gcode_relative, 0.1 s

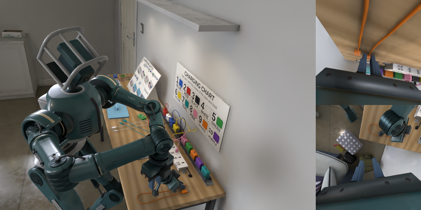R 518 -195 241, -7 8 -99, 40 91 4, 24. L 572 46 16, 49 53 -70, -74 68 -1, 11. Base. Camera 716 -785 910, -29 82 -49, 93 37 6

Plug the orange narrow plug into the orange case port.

T2 G91 G1 X-1.5 Y0.1 Z16.5 A0.0 B0.0 C0.0 S0.0
